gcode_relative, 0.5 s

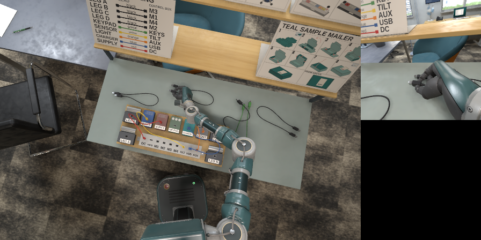R 711 -47 900, 37 59 -72, 87 -49 4, 0, tips 16 35 124, 16 57 125, 7 44 65, -9 40 58, -21 41 52. Base. Camera 338 -41 2155, 16 -1 -99, -12 -99 -1

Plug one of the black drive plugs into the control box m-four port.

G91 G1 X0.3 Y-0.3 Z40.7
M100 (thumb) 0.1 -4.7 2.9
M100 (index) -0.1 3.4 2.2
M100 (middle) 0.1 1.1 -2.2
M100 (ring) -0.5 1.2 -1.5
M100 (little) -0.3 1.0 -0.9
